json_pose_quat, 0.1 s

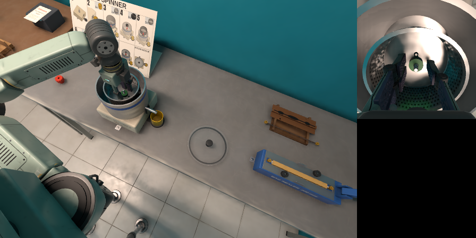R 543 233 153, 0 0 -100, -96 -28 0, 38. Base. Camera 377 -144 726, 35 22 -91, 65 -76 7
{"arm": {"position": [0.543, 0.233, 0.153], "rotation": [0.000, -0.801, 0.599, 0.001], "gripper": 0.038}, "base": [0.000, 0.000, 0.000]}

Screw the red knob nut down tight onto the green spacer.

{"arm": {"position": [0.543, 0.235, 0.180]}}
